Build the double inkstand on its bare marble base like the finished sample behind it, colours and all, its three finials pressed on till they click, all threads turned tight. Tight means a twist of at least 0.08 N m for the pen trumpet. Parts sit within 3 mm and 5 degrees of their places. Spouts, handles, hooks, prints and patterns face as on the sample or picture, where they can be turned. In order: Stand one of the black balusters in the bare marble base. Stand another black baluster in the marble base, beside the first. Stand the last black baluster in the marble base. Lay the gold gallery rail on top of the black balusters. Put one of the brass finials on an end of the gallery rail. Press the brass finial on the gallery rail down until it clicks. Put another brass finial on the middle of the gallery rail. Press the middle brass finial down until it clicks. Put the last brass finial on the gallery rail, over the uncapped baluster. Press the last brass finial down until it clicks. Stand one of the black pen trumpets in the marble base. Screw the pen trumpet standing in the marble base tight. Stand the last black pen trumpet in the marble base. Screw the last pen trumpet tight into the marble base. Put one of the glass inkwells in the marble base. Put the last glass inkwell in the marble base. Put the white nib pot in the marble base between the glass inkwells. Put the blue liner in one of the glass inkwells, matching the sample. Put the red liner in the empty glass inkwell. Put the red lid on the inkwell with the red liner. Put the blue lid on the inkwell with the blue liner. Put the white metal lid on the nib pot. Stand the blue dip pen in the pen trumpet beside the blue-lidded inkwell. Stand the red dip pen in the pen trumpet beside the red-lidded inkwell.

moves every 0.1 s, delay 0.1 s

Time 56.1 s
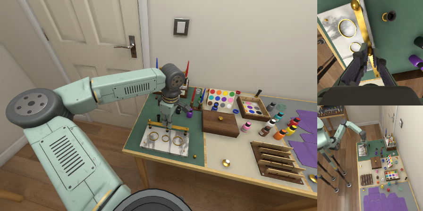C543 R509617341500600501548499588019e428557298

hold
R500498500
R500492500
R500488500
R500488500499500500500
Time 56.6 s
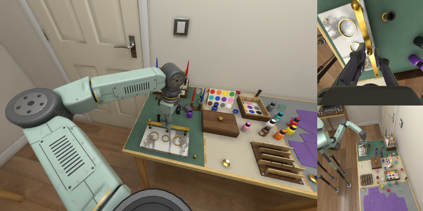C543 R509614341500600501548499588021e429556298

R500491500
hold
hold
R500500500500500500479
hold
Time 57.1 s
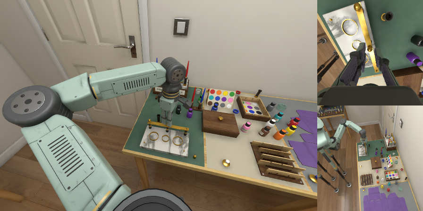C543 R509612341500600500548500588021e429555298

hold
hold
hold
hold
R500501500
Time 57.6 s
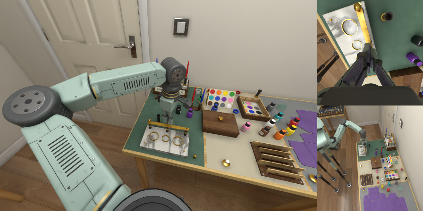C543 R509612341500600500548500588000e429555298

R499503497
R497506495
R497509496
R499511498
R499515499
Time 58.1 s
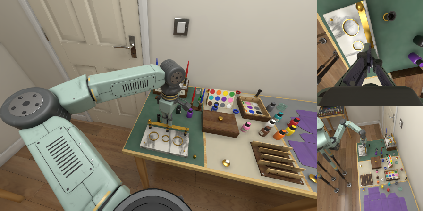C543 R508614340500600501548499588000e428556298

R499519499
R499519499
R499519499
hold
hold
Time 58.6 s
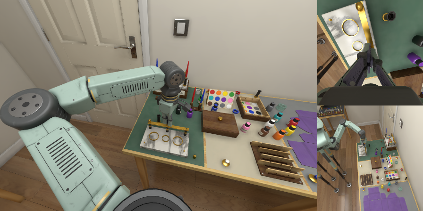C543 R508614340501600502548498588000e428556298

R499511499
R499503499
R501495497
R504488494499500500527
R513486486499497500500
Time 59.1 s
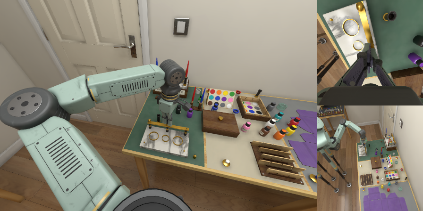C543 R508612339500600500548500588000e428554297

R521491478499493500500
R528496471500489500500
R532498467500485500500e515498515
R534501464500482500500e518500519
R533505466499482500500e520503522
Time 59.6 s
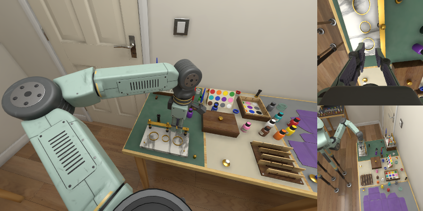C543 R521608325500600500531500595027e435550303

R531511467499482500500e522505523
R529518470500483500500e523503521
R523527476500485499500
R514531485500488499500
R507528492
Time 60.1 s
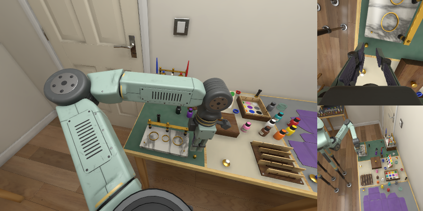C543 R536619309500600500499500600027e446551312

R502520497499498500500
R500511500
hold
hold
hold
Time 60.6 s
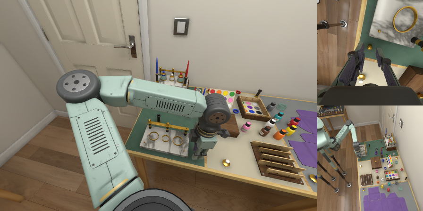C543 R537625309500600500498500600027e447553314

R500509500
R500517499
R500520499
R500517500
R500510500
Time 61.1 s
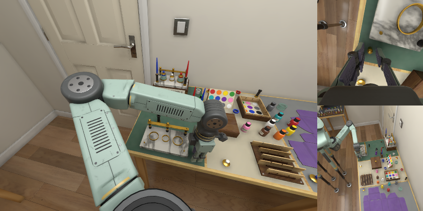C543 R537632309500600499498501600027e448556315

hold
hold
R500500500500500500473
hold
hold
hold
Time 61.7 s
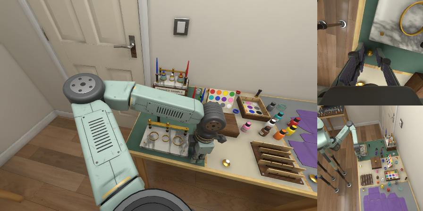C543 R537633309500600500498500600020e448556315

hold
hold
hold
hold
R500499500
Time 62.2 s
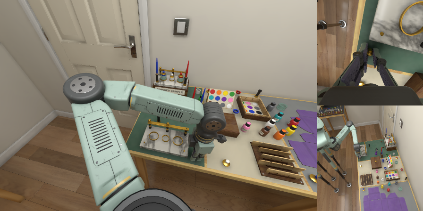C543 R537633309500600500498500600011e448556315

R500492500
R499484501
R498473506
R497466513
R495465524500500500500
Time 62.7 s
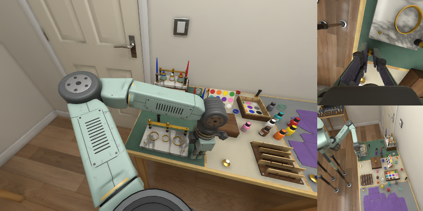C543 R536623311500600500498500600011e446552313

R492469533
R490474540
R490479543
R491486538
R493492530
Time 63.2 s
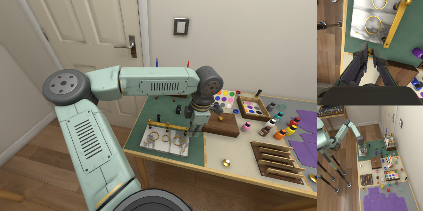C543 R532610329500600499498501600011e443551310

R496501518
R498506509
R500506503
hold
R500501500
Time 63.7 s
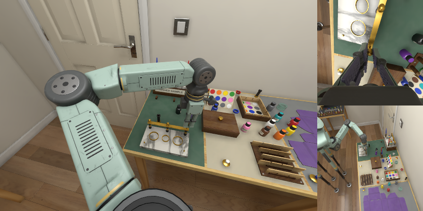C543 R530611336500600500498500600011e444552311

hold
R500501500
R500505500
R501509499501500501500
R501510499
R501509500
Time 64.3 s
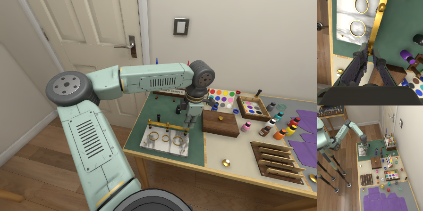C543 R531614336499600501498499600011e444552311

R500508500
R499507500
R500505500
hold
hold
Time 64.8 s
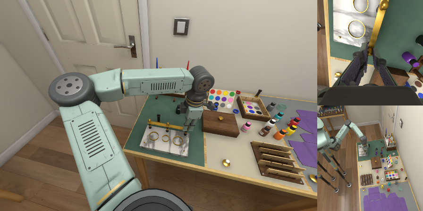C543 R530617336499600501498499600011e444554312

R500501500500500500510
R500501500500500500509
hold
hold
R500499500
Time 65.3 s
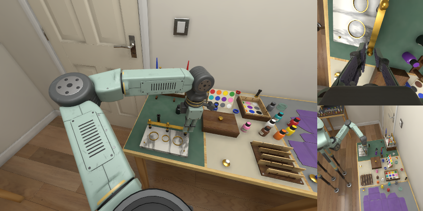C543 R530617336499600501498499600020e444554312

R500494500
R500490500499500499500
R500488500
R500489500
R500493500
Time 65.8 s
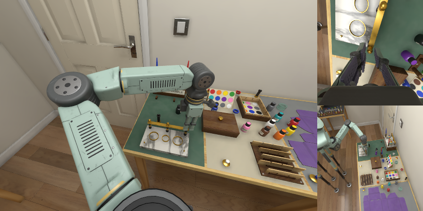C543 R530613336500600500498500600020e444552311

hold
hold
R500500500500500500480
hold
hold
hold
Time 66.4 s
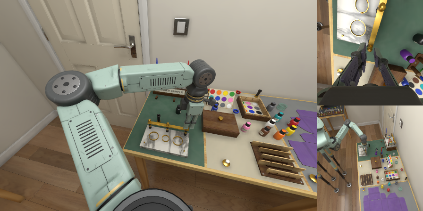C543 R530612336500600500498500600007e444552311

hold
hold
R500501500
R500503497
R500506494
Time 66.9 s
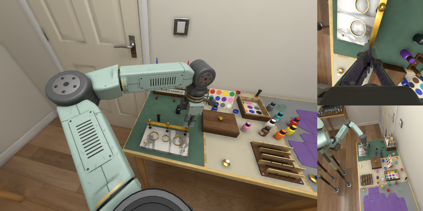C543 R530612335500600500498500600000e443552311

R500509496
R500511498
R500516499
R500519499
R500520499
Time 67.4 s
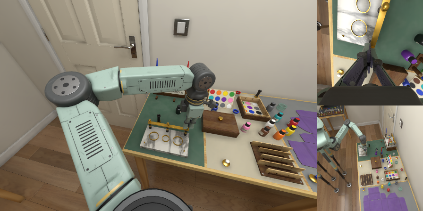C543 R531614335500600502497498600000e443553311

hold
hold
R500511498
R499502499
R497489500
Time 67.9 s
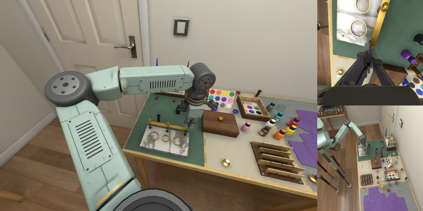C543 R530613334500600501497499600000e443552310

R493477504499500500533
R481474515
R468481524
R460490530
R457496533
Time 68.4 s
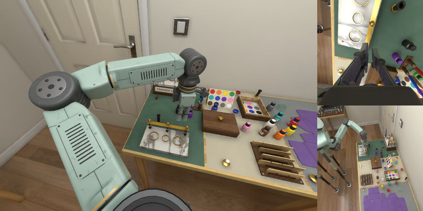C543 R518603343500600500497500600017e437551305

R457502533
R457509532
R463519527
R472527521
R484527512
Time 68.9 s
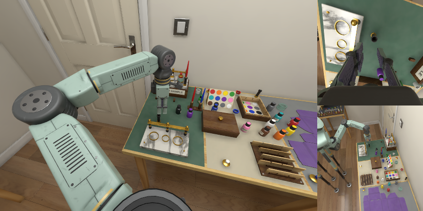C543 R499610358500600500497500600033e430558300

R494521505
R499512501
R501504500500500500500
hold
hold
